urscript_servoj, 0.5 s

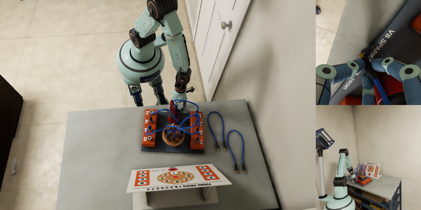R joints -10 17 130 -43 21 75, 384 15 38, 18 -19 -96, 88 -41 25, 12, tips 0 -14 146, 13 7 146, -11 7 145. Torso joints 272. Base. Camera 906 -359 1213, -44 21 -87, 44 90 0
servoj([-0.1737, 0.3012, 2.2768, -0.7493, 0.3645, 1.3148])
rq_move(233)
set_thumb([0.000, -0.014, 0.146])
set_index([0.013, 0.007, 0.146])
set_middle([-0.011, 0.007, 0.145])
set_torso([0.272])
set_base([0.000, 0.000, 0.0000])

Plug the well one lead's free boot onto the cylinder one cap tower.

servoj([-0.1782, 0.2738, 2.2809, -0.7149, 0.3835, 1.2817])
rq_move(255)
set_thumb([0.000, -0.001, 0.140])
set_index([-0.001, -0.002, 0.138])
set_middle([0.001, 0.000, 0.139])
